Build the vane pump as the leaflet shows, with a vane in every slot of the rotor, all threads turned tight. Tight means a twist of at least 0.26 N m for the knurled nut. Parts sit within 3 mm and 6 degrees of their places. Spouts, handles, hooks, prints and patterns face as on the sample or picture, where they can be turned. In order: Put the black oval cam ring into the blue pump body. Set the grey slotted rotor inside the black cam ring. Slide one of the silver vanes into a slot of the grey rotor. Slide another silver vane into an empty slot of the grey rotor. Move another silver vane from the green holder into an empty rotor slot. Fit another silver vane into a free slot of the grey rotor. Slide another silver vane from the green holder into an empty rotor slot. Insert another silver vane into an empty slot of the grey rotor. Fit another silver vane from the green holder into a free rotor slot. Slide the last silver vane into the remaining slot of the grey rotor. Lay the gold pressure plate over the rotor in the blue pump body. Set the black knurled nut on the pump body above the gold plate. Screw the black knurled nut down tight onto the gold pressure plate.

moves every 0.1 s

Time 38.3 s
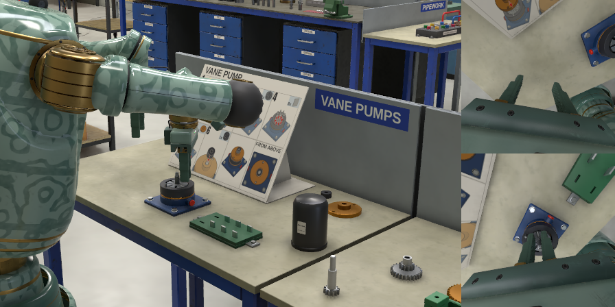C518 R474649654500600500490500401014e505588589 L441636701500600500496500400059e381594739

R508483479500513500500
R514491467500518500500
R517502459500520500506
R517509456500521500500
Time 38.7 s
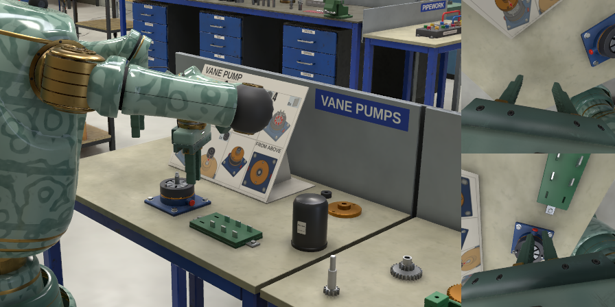C518 R480647639500600501463500407020e509587576 L441637701500600500496500400059e381594739

R517512455500521500500
R518513456499521500500e499511450
R518513456499520500500
R515514461500519500500
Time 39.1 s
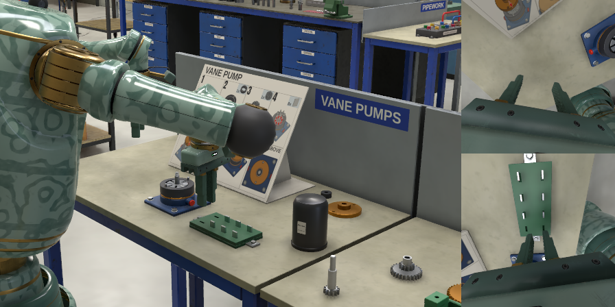C518 R488653620500600501437500423020e509591554 L441636701500600500496500400059e381594739

R512516469500516500500
R507516481499511500500
R503513492
R500509499500501500500
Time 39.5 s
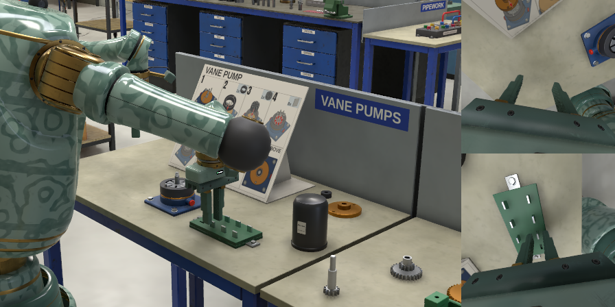C518 R491659614500600500427500432020e506594544 L441637701500600500496500400059e381594739

R500504500
R500501500
hold
R499500500
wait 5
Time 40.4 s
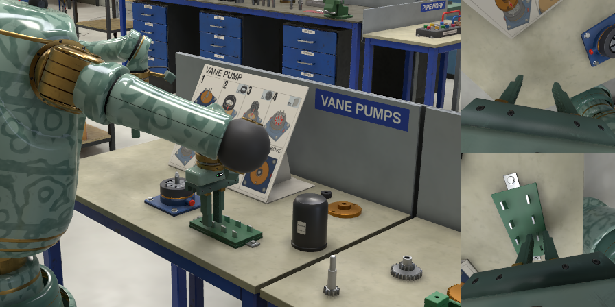C518 R491660614500600500427500432020e506594544 L441636701500600500496500400059e381594739

R499499501500500500481
hold
R500500500
hold
hold
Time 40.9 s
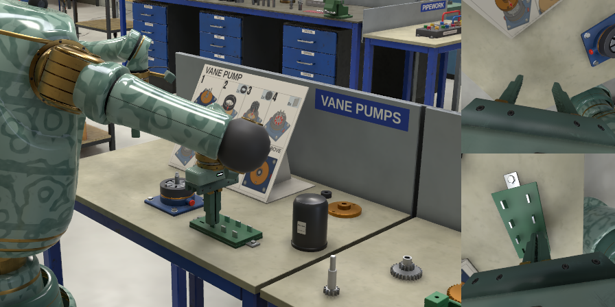C518 R491660614500600500427500432003e506594544 L441636701500600500496500400059e381594739

R499495499500499500500
R499487499500496500500
R499476501500487500500
R499466504500477500500
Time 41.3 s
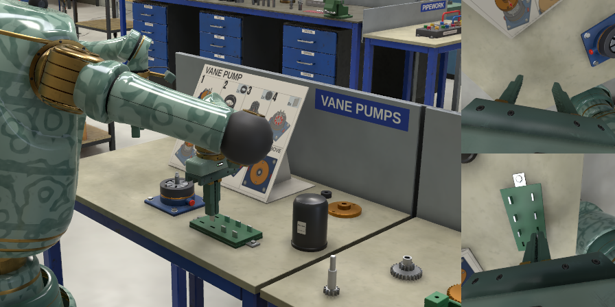C518 R491653614500600501437500422003e507591544 L441636701500600500496500400059e381594739

R495464513500471500500
R489470526499468500500
R485479536499466500500
R483489541500466500500
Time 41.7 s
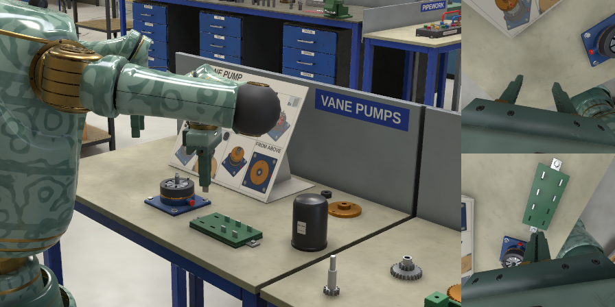C518 R486642626500600499481499402003e511582557 L441637701500600500496500400059e381594739

R482494543501466500500
R482496544501466500500
R482498543501466500500
R482500543501466500500e490497546
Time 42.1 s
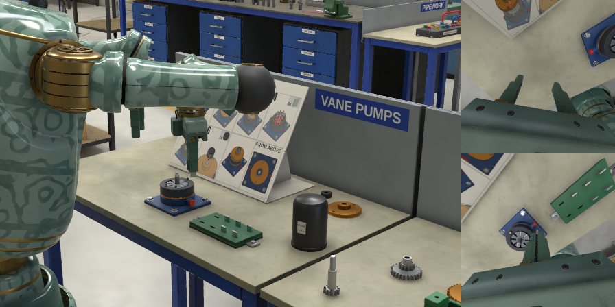C518 R478641645500600500532500405003e510578578 L441637701500600500496500400059e381594739

R484505539500468500500e488500542
R486511535500470500500
R491514524501477500500
R496515510501487500500
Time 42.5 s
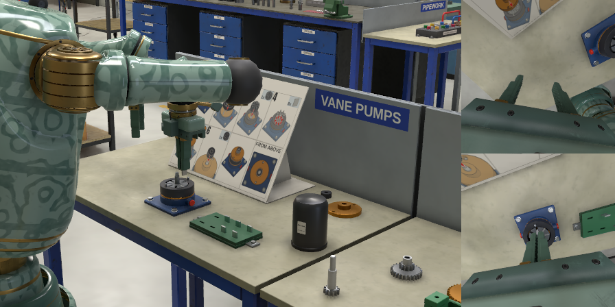C518 R473646658500600499565500424003e504578594 L441637701500600500496500400059e381594739

R499511502501494500500
hold
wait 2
R500500499
hold
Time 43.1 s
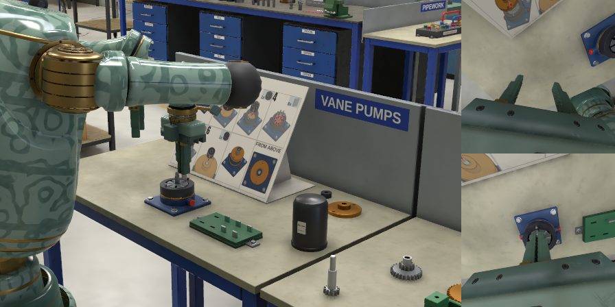C518 R473648658500600500568500426003e504580594 L441636701500600500496500400059e381594739

hold
hold
R499500499500501500500
R499502499500503500500
R500504499
